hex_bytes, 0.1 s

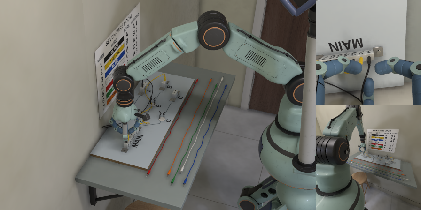R -100 1180 1353, 1 100 0, -85 1 -53, 23, tips 0 -19 133, 17 10 132, -17 10 133. Base. Camera 1254, 1 61 79, 100 -2 0

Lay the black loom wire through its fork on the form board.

78279C7607FC7FE885D80800800800800800800800800800800800800
